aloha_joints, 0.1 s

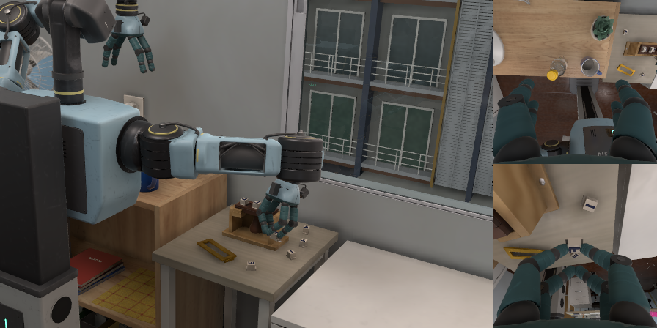R joints 96 71 -109 100 -75 92 -46, 382 -345 84, -35 11 -93, -29 -96 -1, 13, tips 18 -15 130, 19 14 130, -19 6 128, -19 -6 128. L joints 141 31 -104 82 -48 109 -37, 422 140 445, 0 0 -100, 0 -100 0, 112, tips 19 66 131, 19 -66 131, -19 -66 131, -19 66 131. Torso joints 671. Base. Camera -893 -943 753, 83 44 -33, 48 -88 4
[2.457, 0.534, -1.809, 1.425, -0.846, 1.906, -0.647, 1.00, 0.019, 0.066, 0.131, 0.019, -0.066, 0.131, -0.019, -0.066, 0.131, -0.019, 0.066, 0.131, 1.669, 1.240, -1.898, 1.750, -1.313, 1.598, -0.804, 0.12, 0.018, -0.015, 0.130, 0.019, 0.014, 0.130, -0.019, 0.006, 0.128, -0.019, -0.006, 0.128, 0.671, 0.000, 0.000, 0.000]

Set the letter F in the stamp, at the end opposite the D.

[2.456, 0.536, -1.809, 1.428, -0.847, 1.904, -0.646, 1.00, 0.019, 0.066, 0.131, 0.019, -0.066, 0.131, -0.019, -0.066, 0.131, -0.019, 0.066, 0.131, 1.734, 1.254, -1.884, 1.725, -1.180, 1.530, -0.347, 0.00, 0.018, -0.004, 0.125, 0.019, -0.003, 0.122, -0.019, -0.005, 0.122, -0.019, 0.005, 0.122, 0.672, 0.000, 0.000, 0.000]
